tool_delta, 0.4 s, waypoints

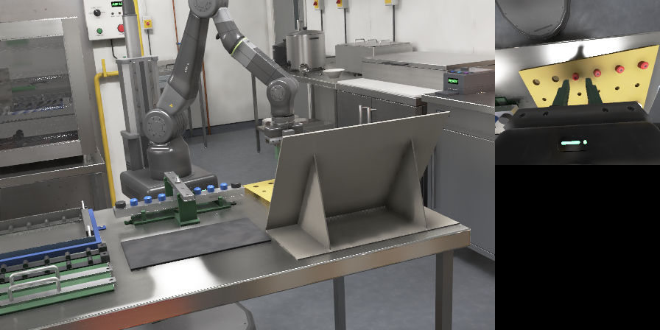R 83 459 1687, 0 100 0, 95 0 33, 31. Base. Camera 524, -2 26 97, 100 8 0

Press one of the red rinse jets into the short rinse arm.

R500498502500500500500 B500500500
